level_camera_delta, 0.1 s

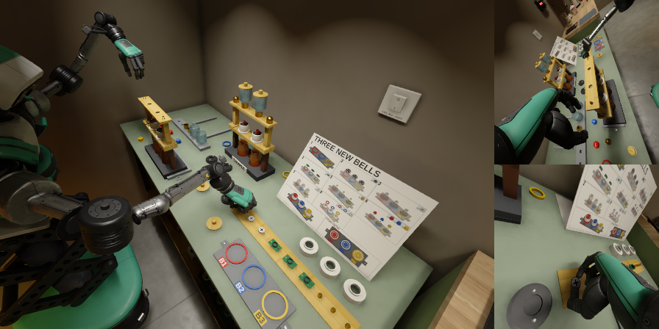R 10 672 562, -1 100 0, 100 1 -7, 10, tips 17 29 107, 18 63 108, 6 44 64, -10 42 57, -22 42 52. L -484 323 1010, 2 100 0, -87 2 50, 43, tips 15 -18 125, 24 -76 125, 7 -76 126, -10 -40 66, -22 -39 59. Base. Camera 1443, 3 62 78, 100 -4 0

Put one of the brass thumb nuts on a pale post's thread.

R500501500500500500501t500499500i500501500m500500500r500500500l501499501 L500500500500500500501t500500500i500500500m500500500r500500500l500500500 B500500500
